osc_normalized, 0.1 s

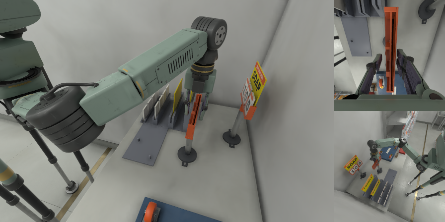R 752 138 234, 0 0 -100, 100 -3 0, 38. Base. Camera 760 -304 562, -19 77 -61, 97 25 2

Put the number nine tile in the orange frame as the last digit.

[0.000, 0.000, 0.050, 0.000, 0.000, 0.000, 0.37, 0.000, 0.000, 0.000]
